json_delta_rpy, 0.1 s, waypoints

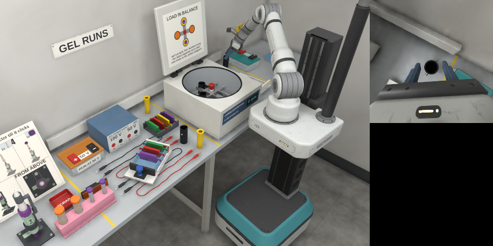R -233 -647 103, 33 -39 -86, -76 -64 0, 56. Base. Camera 1206 674 1117, -49 -60 -63, -77 64 0

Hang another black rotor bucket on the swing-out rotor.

{"arm": {"position": {"x": 0.9, "y": -0.9, "z": -3.3}, "rotation": {"roll": -0.1, "pitch": 0.1, "yaw": -0.3}, "grip": 0.32}}
